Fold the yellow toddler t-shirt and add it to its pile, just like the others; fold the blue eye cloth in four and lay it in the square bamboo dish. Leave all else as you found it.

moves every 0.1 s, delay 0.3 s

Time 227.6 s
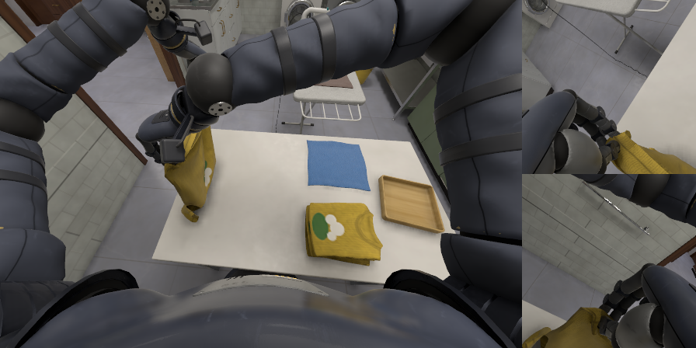C559 R453581305483599502403483519000t517544622i521559626m504557625r487552622l472554610e562521310 L460579366482598490457483411000t517454621i523442626m504445624r487448622l472446610e397551303 E500557

R523521502 L523521503
R523521502500500499500 L523521503500501499500
R523521501 L524522502500501499500
R523521500500500498500e516508498 L524522501
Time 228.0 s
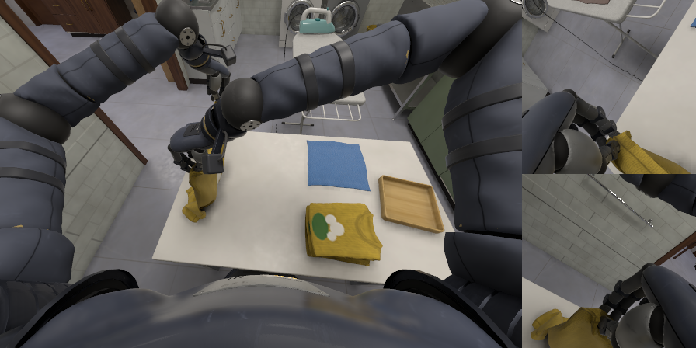C559 R463590306485599502403485519000t517544622i521559626m504557625r487552622l472554610e571526310 L470588368484598491455484412000t517454621i523442626m504445624r487448622l472446610e403555306 E500557

R523522500 L523523500500501499500
R522521499500500498500 L523522501500501498500
R522522499500500498500 L523522500500501498500
R522522499500500498500 L523522500500502498500
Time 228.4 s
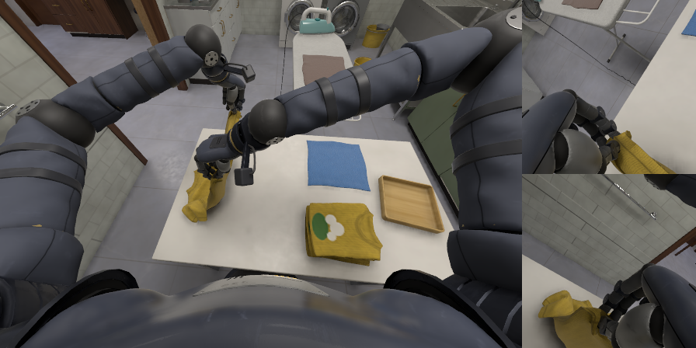C559 R473600307487599501403487519000t517544622i521559626m504557625r487552622l472554610e579531310 L481598368485598491454485412000t517454621i523442626m504445624r487448622l472446610e409560309 E500557

R521522499499500498500 L523523499e515510504
R521522498499500498500 L522522499500501498500e515508504
R521521498500500498500 L522522499500501498500
R521521498500500498500 L521522499500501498500
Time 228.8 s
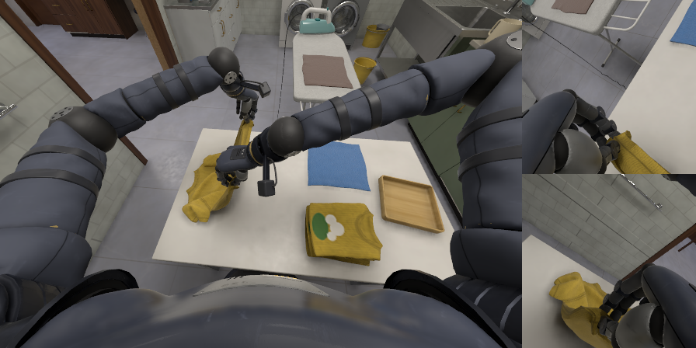C559 R483609307489599502402489519000t517544622i521559626m504557625r487552622l472554610e587536309 L491607368487599490452486413000t517454621i523442626m504445624r487448622l472446610e416565311 E500557

R520521497500500498500 L521521499
R520521497500500498500 L521521498500501499500
R520521498500500498500 L520521499500501498500
R519520498500500498500 L519521498
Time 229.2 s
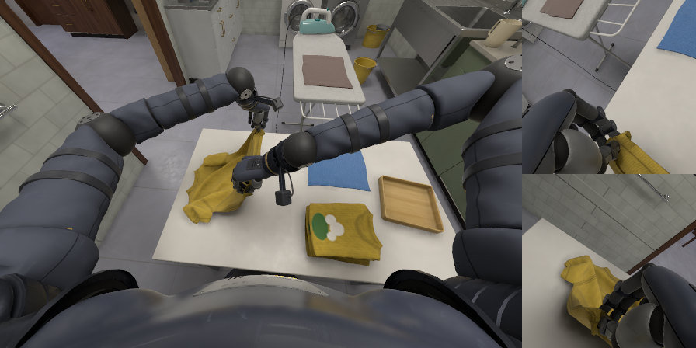C559 R492619306492600501402492519000t517544622i521559626m504557625r487552622l472554610e594542307 L500617368490599490450486414000t517454621i523442626m504445624r487448622l472446610e422570313 E500557

R518520498499500498500 L519520498500500499500
R517519498500500498500e508506495 L518520498499500499500
R517519497500500498500e508506495 L518519499499500498500
R517518497500500498500e509508494 L517519498
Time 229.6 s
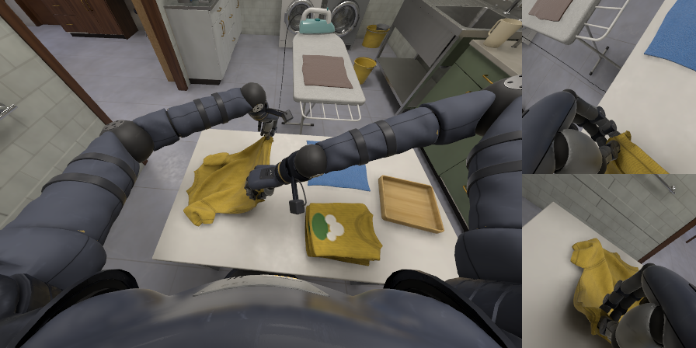C559 R500628305494600501402494519000t517544622i521559626m504557625r487552622l472554610e600548304 L509626367491599490449487415000t517454621i523442626m504445624r487448622l472446610e429575313 E500557

R516517498500500498500e510508494 L517518498500500499500
R516517498500500498500 L516518498499500499500
R515516498 L516517498
R515516498499500499500 L515516498500500499500
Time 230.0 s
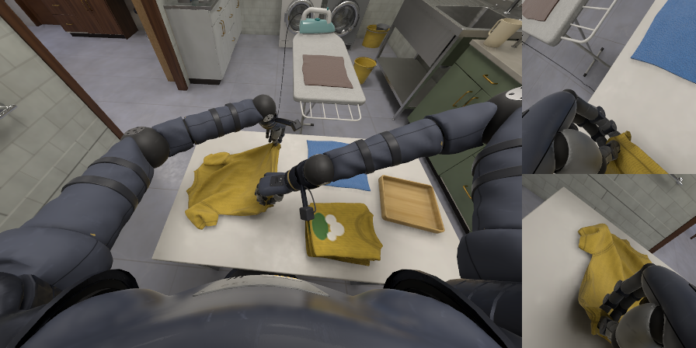C559 R508635304497600500402497519000t517544622i521559626m504557625r487552622l472554610e604550301 L517635366493599488449486415000t517454621i523442626m504445624r487448622l472446610e437579313 E500557

R514514498500500498500 L515514499500500498500
R513514498500500498500 L514513499499500498500
R512513498 L513512499
R512511498500500499500 L513511498499500499500
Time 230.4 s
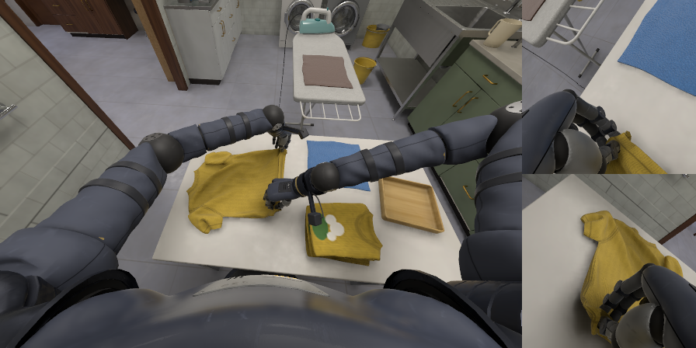C559 R514643303499600500402499519000t517544622i521559626m504557625r487552622l472554610e607554299 L524642365494599487449486415000t517454621i523442626m504445624r487448622l472446610e444583312 E500557

R511511498500500498500 L512510498499499499500
R510510499 L511509499499499499500
R509509499500500499500 L509509499499500499500
R508507498500500499500e507508493 L509507499499500498500
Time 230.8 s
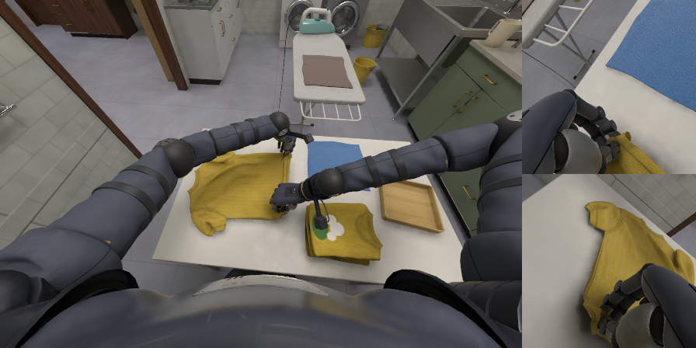C559 R520649302501600500402501519000t517544622i521559626m504557625r487552622l472554610e610556296 L530648365496599485449485415000t517454621i523442626m504445624r487448622l472446610e450586310 E500557

R507506498500500499500e507508493 L507506499499500499500e509499500
R504504499e504505496 L505503500
hold
hold
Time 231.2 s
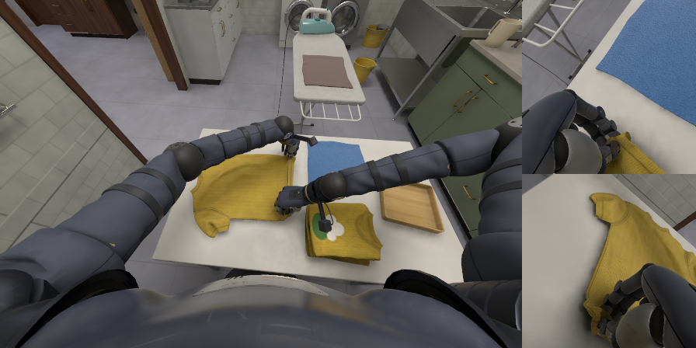C559 R524652302503600500402503519000t517544622i521559626m504557625r487552622l472554610e612558294 L534652364498599483449485415000t517454621i523442626m504445624r487448622l472446610e455587309 E500557

L499500500
hold
hold
hold
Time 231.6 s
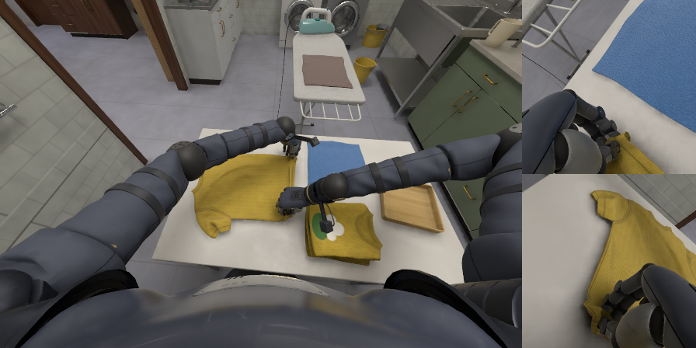C559 R525653302503600500402503519000t517544622i521559626m504557625r487552622l472554610e613560293 L535652364498599483449484415000t517454621i523442626m504445624r487448622l472446610e457587309 E500557

hold
hold
hold
hold
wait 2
